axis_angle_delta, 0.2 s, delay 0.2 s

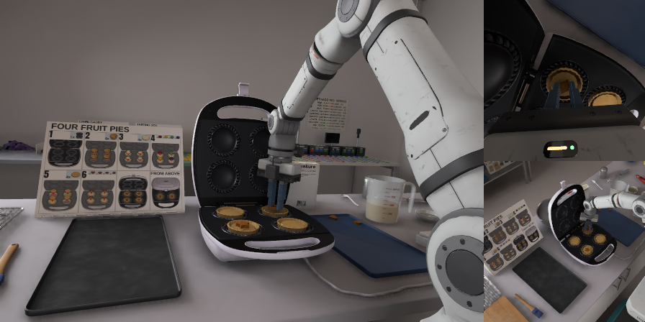R 630 -51 89, 0 1 -100, -86 -50 -1, 17. Base. Camera -102 352 327, 92 -37 -15, -36 -93 7

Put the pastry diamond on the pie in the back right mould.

position: 0.0 0.0 -0.4; rotation: 0.07 0.11 0.99 0.5; gripper: 3.2
base: 0.0 0.0 0.0
